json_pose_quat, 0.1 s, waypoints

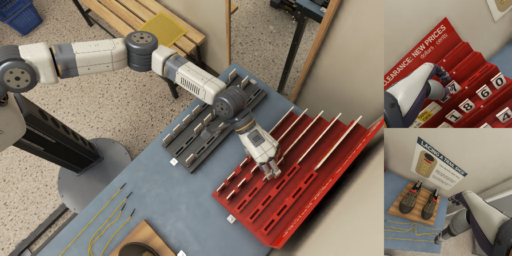R 498 6 506, 0 0 -100, 100 0 0, 96, tips 15 -12 123, 21 106 124, 4 106 125, -13 107 122, -28 104 102. L 611 630 162, 40 2 -91, -91 -1 -40, 16, tips 16 -44 123, 21 -75 125, 4 -75 126, -9 -33 67, -20 -33 62. Base. Camera 713 439 990, -37 10 -92, 55 82 -13
{"right": {"position": [0.498, 0.006, 0.506], "rotation": [0.001, -0.707, -0.707, 0.000], "gripper": 0.096, "thumb": [0.015, -0.012, 0.123], "index": [0.021, 0.106, 0.124], "middle": [0.004, 0.106, 0.125], "ring": [-0.013, 0.107, 0.122], "little": [-0.028, 0.104, 0.102]}, "left": {"position": [0.611, 0.630, 0.162], "rotation": [0.151, -0.696, 0.688, -0.141], "gripper": 0.016, "thumb": [0.016, -0.044, 0.123], "index": [0.021, -0.075, 0.125], "middle": [0.004, -0.075, 0.126], "ring": [-0.009, -0.033, 0.067], "little": [-0.020, -0.033, 0.062]}, "base": [0.000, 0.000, 0.000]}

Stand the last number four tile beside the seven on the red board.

{"left": {"position": [0.543, 0.654, 0.170], "rotation": [0.151, -0.698, 0.685, -0.145], "index": [0.021, -0.075, 0.126], "middle": [0.004, -0.076, 0.126], "ring": [-0.010, -0.033, 0.067], "little": [-0.019, -0.034, 0.063]}, "base": [0.000, -0.001, 0.000]}
